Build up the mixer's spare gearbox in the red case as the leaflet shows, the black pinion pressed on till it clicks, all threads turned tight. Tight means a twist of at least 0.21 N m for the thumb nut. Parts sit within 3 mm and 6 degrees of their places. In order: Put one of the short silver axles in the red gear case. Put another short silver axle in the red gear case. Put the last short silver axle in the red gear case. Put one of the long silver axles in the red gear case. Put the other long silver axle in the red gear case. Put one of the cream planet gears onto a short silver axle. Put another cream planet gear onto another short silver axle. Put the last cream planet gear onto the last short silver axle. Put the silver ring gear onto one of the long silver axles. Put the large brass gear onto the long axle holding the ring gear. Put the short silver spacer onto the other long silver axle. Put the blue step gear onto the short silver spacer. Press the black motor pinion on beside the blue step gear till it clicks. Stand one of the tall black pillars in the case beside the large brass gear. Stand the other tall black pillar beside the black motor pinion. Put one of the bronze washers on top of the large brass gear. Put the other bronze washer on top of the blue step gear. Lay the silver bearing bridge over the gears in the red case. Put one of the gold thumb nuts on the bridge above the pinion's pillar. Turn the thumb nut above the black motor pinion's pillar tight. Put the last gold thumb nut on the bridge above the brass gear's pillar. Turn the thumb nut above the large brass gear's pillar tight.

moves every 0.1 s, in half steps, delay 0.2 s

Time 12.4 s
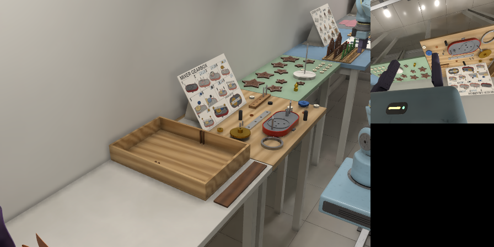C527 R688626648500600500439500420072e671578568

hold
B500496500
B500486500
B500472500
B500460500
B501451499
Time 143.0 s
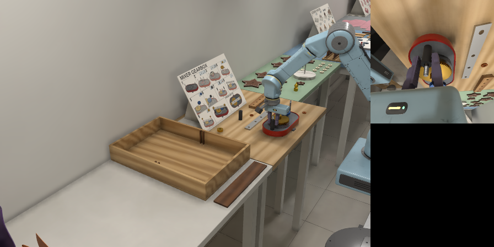C527 R590699629500600500420500560024e643595597

R500454500
R498442504
R490450515
R479468528500500500503
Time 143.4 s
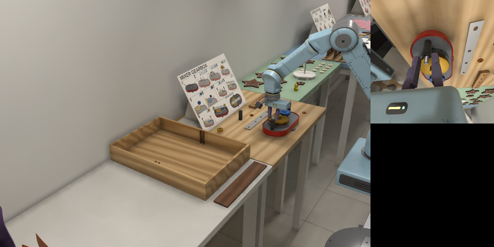C527 R590690629500600500420500560024e648592596

R462486550
R450496569
R446502578
R443502582
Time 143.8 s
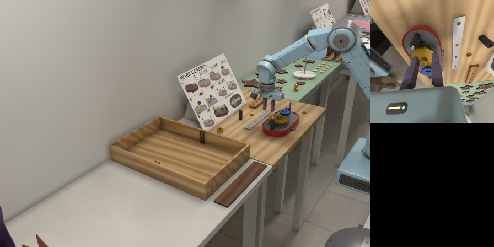C527 R583685640500600500420500560027e643596601

R441504581
R442508580
R444516579
R446528575
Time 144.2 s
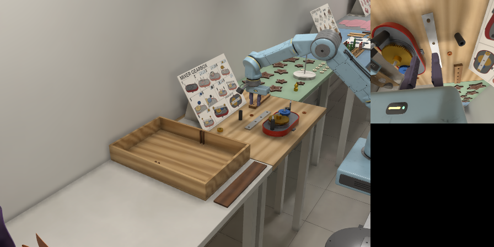C527 R570686657501600500420501560027e632608612

R456542560
R469552541
R483544522
R493532508
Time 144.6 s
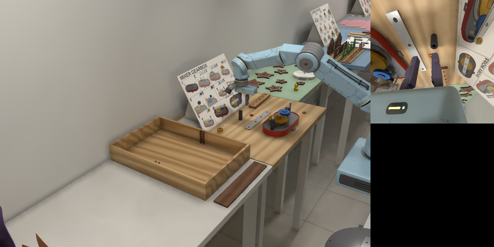C527 R561695671500600500420501560027e624624623

R499516503
hold
hold
hold
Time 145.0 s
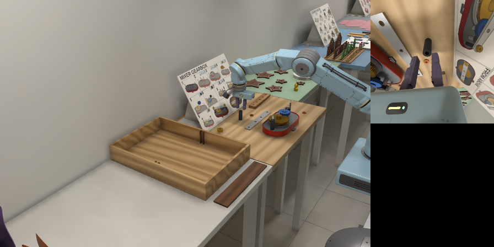C527 R560699672500600500420500560027e622627624

hold
hold
R502508499
R503518501
R502528499
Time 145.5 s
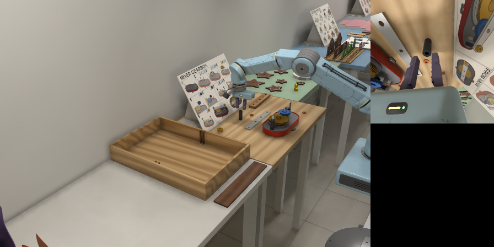C527 R560700672500600500420500560027e622627624

R502532499
R502526499
R500518500
hold
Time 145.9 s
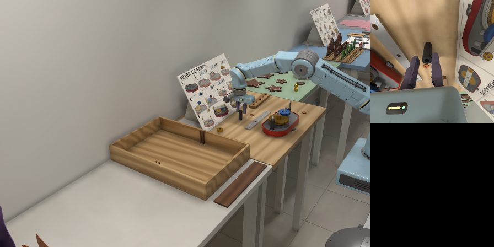C527 R560706672500600500420500560027e621629624

R500502500
R500500500500500500482
hold
R500500500
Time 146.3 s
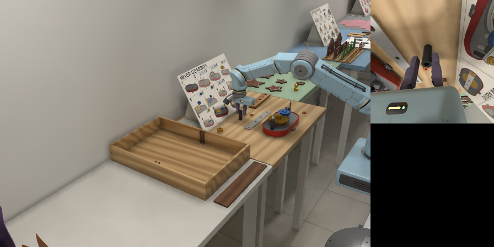C527 R560707672500600500420500560024e621629625

hold
hold
hold
hold
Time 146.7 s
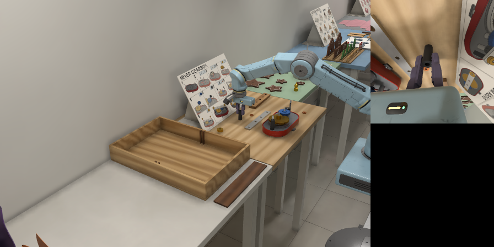C527 R560707672500600500420500560017e621629625

hold
R500484500
R502466499
R509442499
R516426500
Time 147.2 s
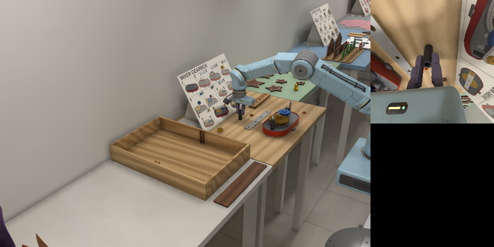C527 R560704672500600500420500560017e622628624

R534416499
R549420497
R567430496
R580448495
